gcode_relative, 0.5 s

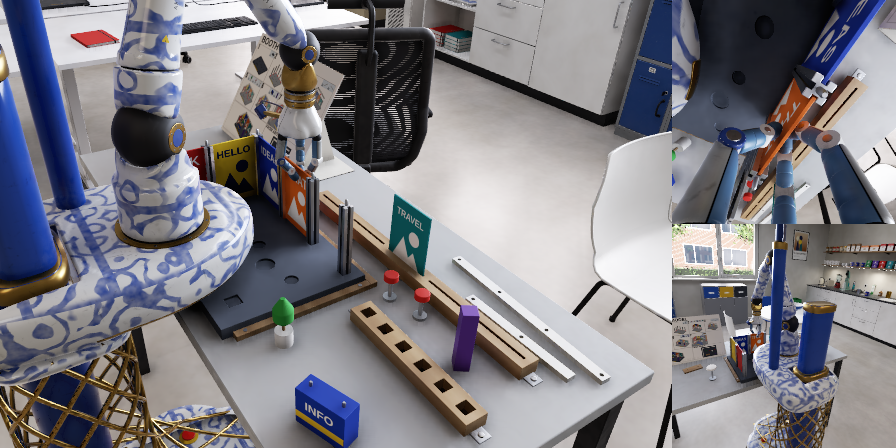R 363 57 157, -2 -1 -100, 100 0 -2, 0, tips 0 -10 145, 5 4 145, -5 4 146. Base. Camera -171 -903 735, 46 71 -54, 84 -53 2

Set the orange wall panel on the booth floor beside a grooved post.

G91 G1 X0.0 Y0.8 Z0.9 A0.0 B0.0 C0.0 S0.9
M100 (thumb) 0.0 -23.5 14.8
M100 (index) 27.2 15.3 23.0
M100 (middle) -26.8 16.4 24.3
